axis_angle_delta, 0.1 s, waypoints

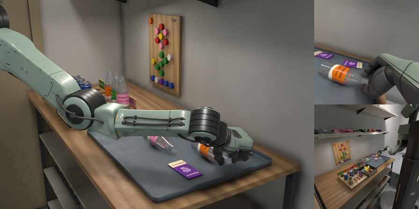R 812 -30 48, -6 44 -90, 86 48 18, 20, tips 19 36 148, 31 75 150, 8 76 149, -13 49 75. Base. Camera 684 -979 523, -9 95 -31, 100 9 0

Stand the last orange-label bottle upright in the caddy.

position: -0.5 0.6 3.3; rotation: -0.73 -0.09 0.68 0.7; gripper: 0.6; thumb: 0.1 0.9 -0.2; index: 0.0 -0.4 -0.1; middle: -0.1 -0.5 -0.1; ring: 0.0 0.1 -0.4
base: 0.0 0.0 0.0
